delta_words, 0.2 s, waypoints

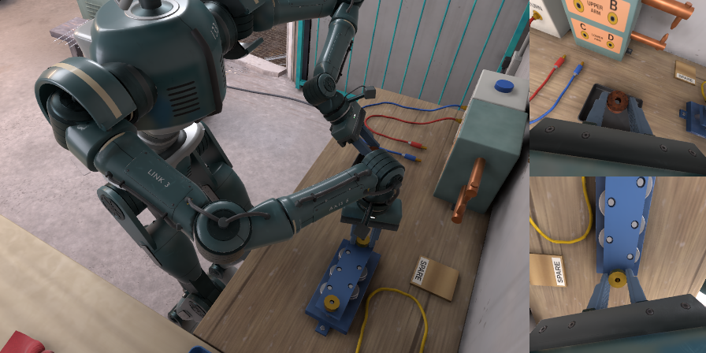R 197 701 488, 0 100 0, -98 0 22, 28. L 255 658 724, 66 71 -24, -35 1 -94, 35. Base. Camera 768, -1 72 70, 100 2 0

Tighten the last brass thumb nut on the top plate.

R left 1 cw 30 close 28 L up 1 tipaway 0 close 35 B500500500
